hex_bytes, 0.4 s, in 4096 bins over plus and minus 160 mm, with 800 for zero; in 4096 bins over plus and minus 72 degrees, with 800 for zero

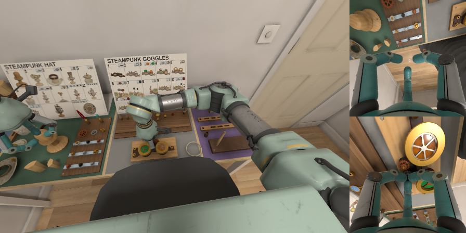R -113 549 279, 0 100 0, -64 0 -77, 6, tips 0 -11 132, 10 5 132, -10 6 132. L -413 351 190, 0 100 0, 92 0 39, 25, tips 0 20 133, 18 -10 133, -18 -10 133. Base. Head -8 52. Camera 1386, 0 79 61, 100 0 0

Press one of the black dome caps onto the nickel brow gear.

7FD7F9821800800800FFF8008197E77D27F27D68267EB7D5800800800800800800D3E800800800800800800800800800800800800800800
